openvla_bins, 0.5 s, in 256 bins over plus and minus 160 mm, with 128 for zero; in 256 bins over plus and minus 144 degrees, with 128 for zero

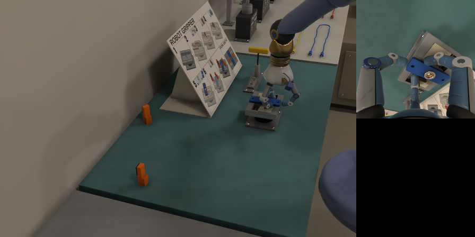R 317 -46 1451, 3 84 54, -94 -16 31, 39, tips 0 -26 132, 25 12 132, -25 12 132. Camera 817, -4 -84 -54

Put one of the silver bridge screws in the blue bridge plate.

122 92 139 128 126 127 72 128 127 128 127 128 128 129 128 128
